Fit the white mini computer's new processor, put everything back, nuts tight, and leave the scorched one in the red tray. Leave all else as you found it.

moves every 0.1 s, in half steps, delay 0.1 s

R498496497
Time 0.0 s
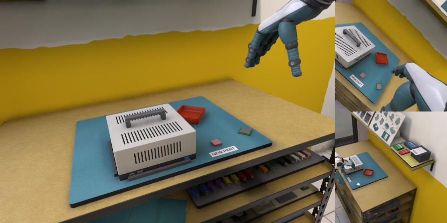C525 R556533364500600500451500587096t515488623i521606624m504606625r487607622l472604602e598548308

R498490497
R500478496e502482499
R501468497e503472498
R501468497503500501500e505472497
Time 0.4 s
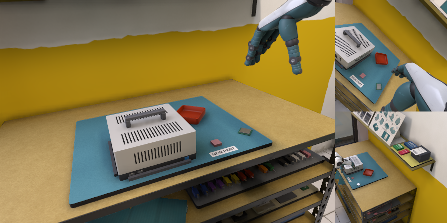C525 R556530363500600500451500587096t515488623i521606624m504606625r487607622l472604602e598547308

R500486496
hold
hold
hold
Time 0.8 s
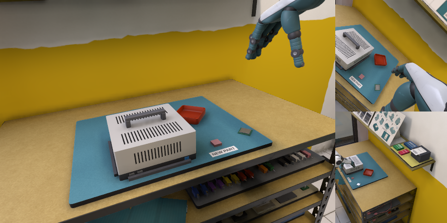C525 R556528363500600500451500587096t515488623i521606624m504606625r487607622l472604602e599544307

hold
hold
B502503502
B505512506
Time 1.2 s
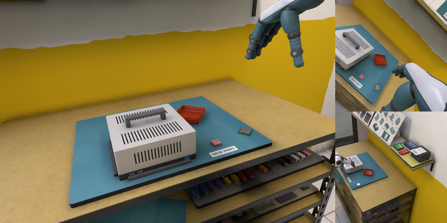C525 R556528363500600500451499587096t515488623i521606624m504606625r487607622l472604602e598544307

B510523511
B515534517
B519543522
R495498498500500500500 B499498499
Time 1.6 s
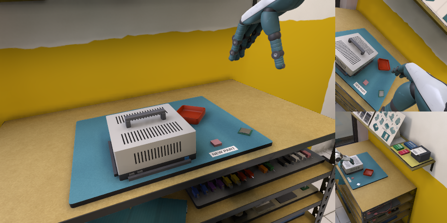C525 R543528362501600501449500586096t515488623i521606624m504606625r487607622l472604602e588544306

hold
hold
hold
hold
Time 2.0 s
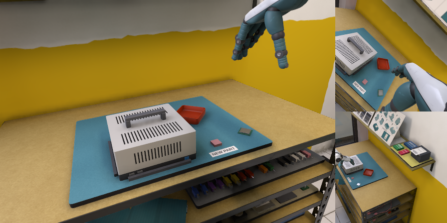C525 R547528362500600501449499586096t515488623i521606624m504606625r487607622l472604602e590544307

hold
hold
R503498498
hold
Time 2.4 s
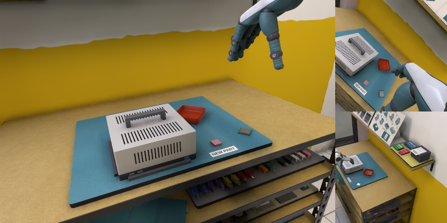C525 R545528362500600501449499586096t515488623i521606624m504606625r487607622l472604602e589544307

hold
hold
hold
hold
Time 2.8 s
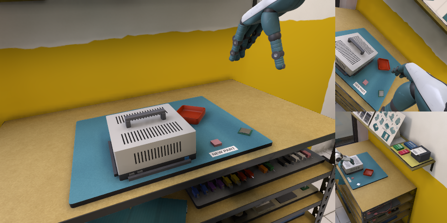C525 R546528362500600501449499586096t515488623i521606624m504606625r487607622l472604602e589544307

hold
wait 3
R500496500502500499500
R501496506505498497500
R503496514510496494500
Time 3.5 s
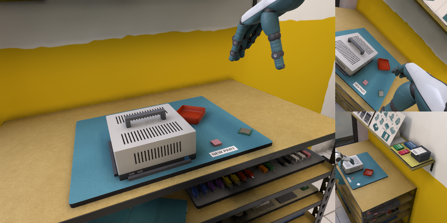C525 R546528362500600502449499586096t515488623i521606624m504606625r487607622l472604602e589544307

R506496519515496494500
R509496525517496493500
R513494532519494489500
R517492539523492485500
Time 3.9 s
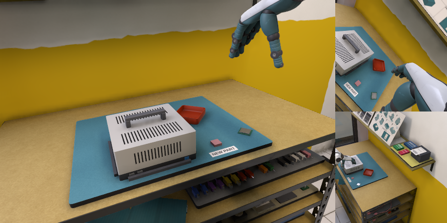C525 R547528367505599511446493584096t515488623i521606624m504606625r487607622l472604602e590544307

R520490544529492482500
R523490549532492480500
R527490552535490476500
R531490556536490470500
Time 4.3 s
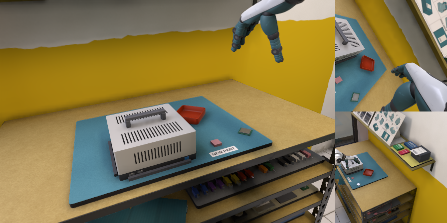C525 R552526378516594531440485579096t515488623i521606624m504606625r487607622l472604602e593545308

R535488558539488467500
R538486559542488465500
R541486557543486462500
R542484554543488458500
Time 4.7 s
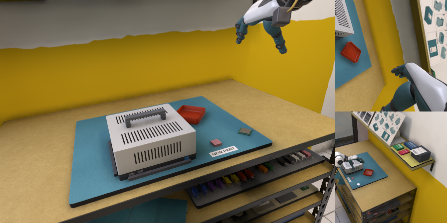C525 R560523391533576556430480568096t515488623i521606624m504606625r487607622l472604602e598548310

R543482552543488455500
R542478550548486450500
R542476545548486447500
R539472540548488443500
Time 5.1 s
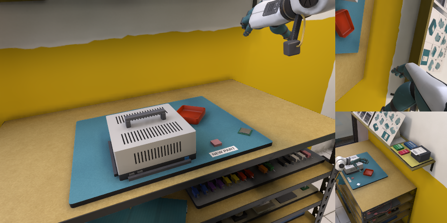C525 R569519403546543578418486556096t515488623i521606624m504606625r487607622l472604602e608551310

R537468532549488440500
R530464524551488437500
R525462516553488436500
R518460508557490434500
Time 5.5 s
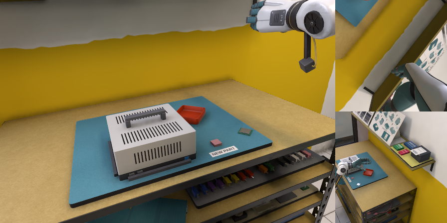C525 R576511410547494588412505547096t515488623i521606624m504606625r487607622l472604602e620554310

R511460496557490431500
R506462485559490430500
R499464473560492432500
R491466464565494431500
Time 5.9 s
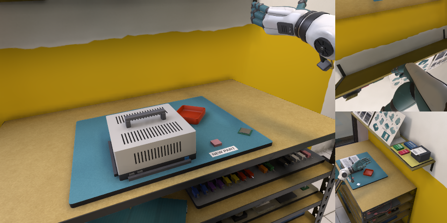C525 R578502409525443578416528547096t515488623i521606624m504606625r487607622l472604602e634555309

R483466454570496433500
R476464449576498434500
R469460444581502436500
R460456442586506438500
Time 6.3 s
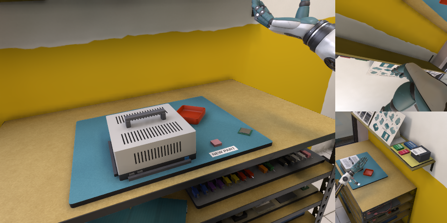C525 R573494399489409541431537562096t515488623i521606624m504606625r487607622l472604602e646554309

R450458441593512441500
R444464442598514442500
R438478443601516443500
R438496448600516446500
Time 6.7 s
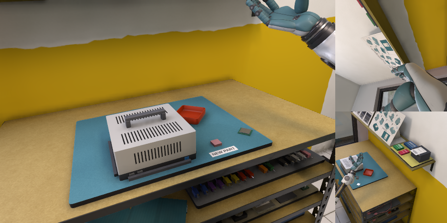C525 R562488385451414484448514585096t515488623i521606624m504606625r487607622l472604602e648552313

R441516453600516446500
R449534462597514448500
R457548472594510447500
R464560481591508446500
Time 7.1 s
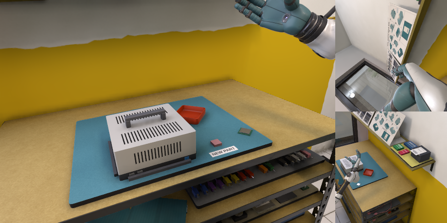C525 R550495376423464447455472585096t515488623i521606624m504606625r487607622l472604602e643549319

R473568492586504449500
R485574502583500451500
R495576512578498451500
R508572518572496453500
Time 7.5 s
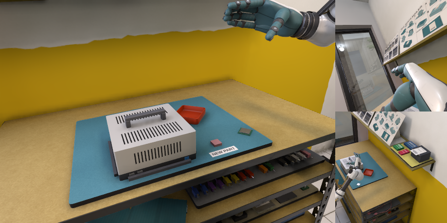C525 R546511375420525445441446561096t515488623i521606624m504606625r487607622l472604602e638546325

R517568522566492454500
R526564526560490452500
R533558530555490455500
R540550530549488456500
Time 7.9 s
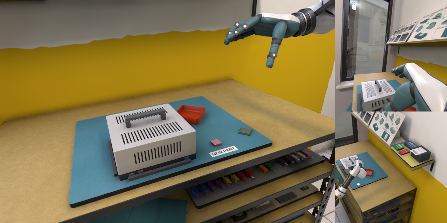C525 R550527381438569462421448533096t515488623i521606624m504606625r487607622l472604602e634543330

R544544530543486458500
R548534528537486461500
R546528525530486464500
R547522522527486466500
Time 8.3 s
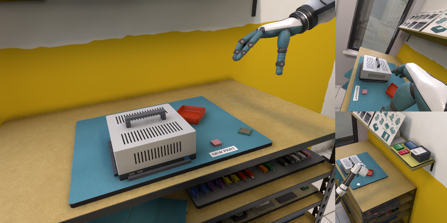C525 R560537388463591481407465512096t515488623i521606624m504606625r487607622l472604602e631540333

R546516520524486468500
R544512517520488470500
R539508512516490475500
R534504511513490479500
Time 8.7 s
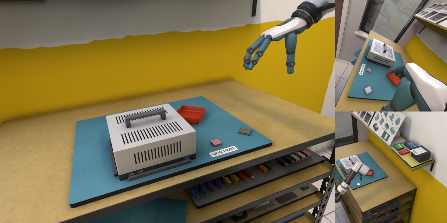C525 R571542393485599493401485500096t515488623i521606624m504606625r487607622l472604602e629537336

R530502508510492481500
R524500505507494484500
R518498504505494488500
R514496501505496493500
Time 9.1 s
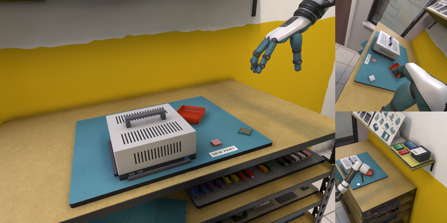C525 R577543395497600498400497494096t515488623i521606624m504606625r487607622l472604602e627535338

R508496498503498496500
hold
hold
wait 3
R498494497
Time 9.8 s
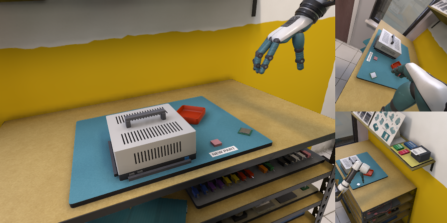C525 R579543396500600500400500492096t515488623i521606624m504606625r487607622l472604602e627535338

hold
hold
R498496497
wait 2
R500492496
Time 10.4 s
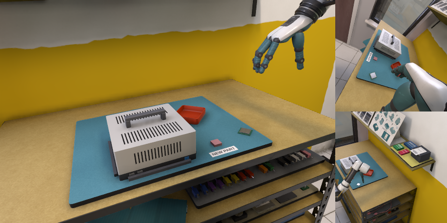C525 R578542396500600500400499492096t515488623i521606624m504606625r487607622l472604602e627535338

R500482496e502484499
R501464497502500499500e502464499
R499446498e499448498
R498440497e498444501
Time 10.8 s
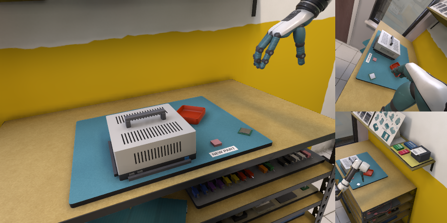C525 R578538396500600500400500492096t515488623i521606624m504606625r487607622l472604602e627532338

R500444496e501446502
R501450497e503450501
R501454497e503452501
R499464498e503458496
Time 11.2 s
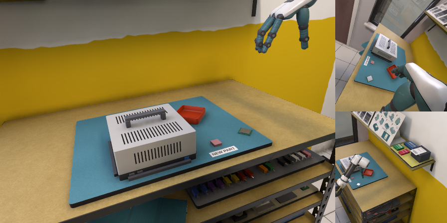C525 R578527396500600500400500492096t515488623i521606624m504606625r487607622l472604602e626521338

R498478497e503470496
hold
hold
hold
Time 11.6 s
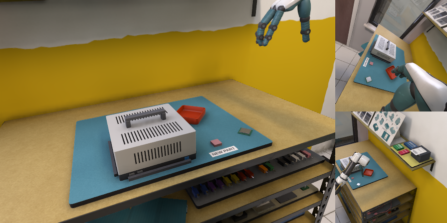C525 R578524395500600500400500492096t515488623i521606624m504606625r487607622l472604602e626515337

hold
R499492498500500500500
B500500501
B502501508
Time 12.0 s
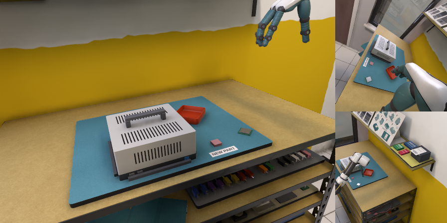C525 R578524396500600500400500492096t515488623i521606624m504606625r487607622l472604602e626516337

B505502519
B509504532
B513505543
B516506553
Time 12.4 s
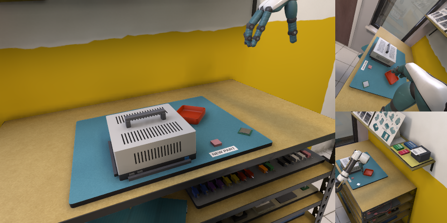C525 R567523395500600500401500486096t515488623i521606624m504606625r487607622l472604602e620515340

B517507561
R499498498 B519509570
B521510575
B522510579
